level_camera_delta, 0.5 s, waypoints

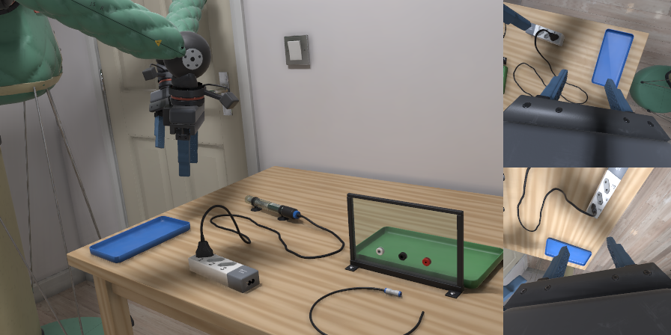R -152 276 1058, -13 99 6, -9 5 -99, 70. L -211 267 1248, -9 89 -45, -77 23 60, 70. Camera 494, -3 27 96, 99 10 0

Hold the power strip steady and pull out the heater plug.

R558548427508549527500 L525576455472454516500
